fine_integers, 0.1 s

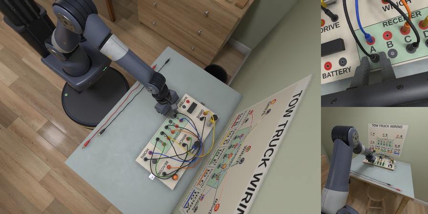R 674 73 48, 55 1 -83, 0 -100 -1, 21. Base. Camera 708 -175 831, -13 29 -95, 80 59 7
67365,7348,4848,-30001,26,-9018,2130,0,0,0

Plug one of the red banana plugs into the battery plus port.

66704,7362,6131,-30006,105,-8957,2130,4,1,5
